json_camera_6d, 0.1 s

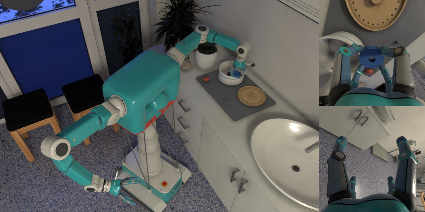R -127 427 1414, 94 25 25, 4 63 -77, 126, tips 0 -73 123, 72 0 123, 0 72 123, -72 0 123. L 537 -222 1939, 2 68 73, 30 69 -65, 50, tips 0 30 123, 32 0 123, 0 -33 123, -31 0 123. Base. Camera 1442, -3 -69 -73
{"right": {"position": [-0.127, 0.427, 1.414], "rotation": [0.350, -0.733, -0.584, 0.042, 0.635, -0.772], "gripper": 0.126, "thumb": [0.000, -0.073, 0.123], "index": [0.072, 0.000, 0.123], "middle": [0.000, 0.072, 0.123], "ring": [-0.072, 0.000, 0.123]}, "left": {"position": [0.537, -0.222, 1.939], "rotation": [0.953, -0.234, 0.191, 0.302, 0.694, -0.654], "gripper": 0.050, "thumb": [0.000, 0.030, 0.123], "index": [0.032, 0.000, 0.123], "middle": [0.000, -0.033, 0.123], "ring": [-0.031, 0.000, 0.123]}, "base": [0.000, 0.000, 0.000]}

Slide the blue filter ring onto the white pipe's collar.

{"right": {"position": [-0.127, 0.427, 1.414], "rotation": [0.350, -0.732, -0.584, 0.042, 0.635, -0.771], "gripper": 0.126, "thumb": [0.000, -0.073, 0.123], "index": [0.072, 0.000, 0.123], "middle": [0.000, 0.072, 0.123], "ring": [-0.072, 0.000, 0.123]}, "left": {"position": [0.537, -0.261, 1.976], "rotation": [0.933, -0.276, 0.231, 0.359, 0.678, -0.641], "gripper": 0.035, "thumb": [0.000, 0.017, 0.118], "index": [0.012, 0.000, 0.116], "middle": [0.000, -0.013, 0.116], "ring": [-0.011, 0.000, 0.115]}, "base": [0.000, 0.000, 0.000]}
